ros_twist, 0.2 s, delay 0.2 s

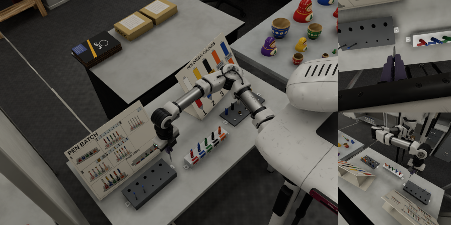R 608 260 219, 1 0 -100, 8 -100 0, 5. Base. Camera -41 640 1362, 54 -35 -77, -66 -74 -13

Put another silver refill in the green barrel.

twist: {linear: {x: -0.016, y: -0.230, z: 0.036}, angular: {x: 0.00, y: 0.00, z: 0.00}}
gripper: {position: 0.000}
cmd_vel: {linear: {x: 0.000, y: 0.000}, angular: {z: 0.00}}
